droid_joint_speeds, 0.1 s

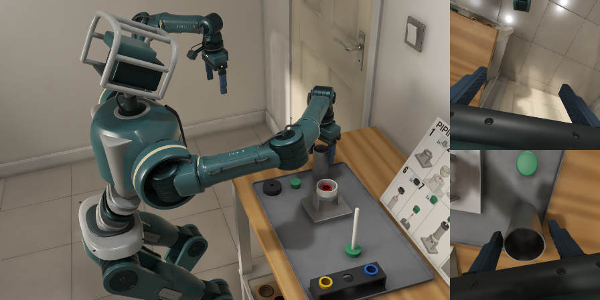R joints 104 26 -104 73 -76 87 -150, 556 -150 874, 0 -1 -100, -26 96 -1, 69. L joints 135 51 -105 113 -56 98 -119, 362 206 1024, 0 0 -100, 0 100 0, 110. Torso joints 257. Base. Camera -156 -1205 1805, 28 77 -58, 91 -40 -8

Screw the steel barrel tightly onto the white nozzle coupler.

[0.01, -0.01, 0.00, -0.01, 0.00, 0.02, 0.00, 0.60, 0.00, 0.00, 0.00, 0.00, 0.00, 0.00, 0.00, 0.00, 0.000, 0.000, 0.000, 0.00]
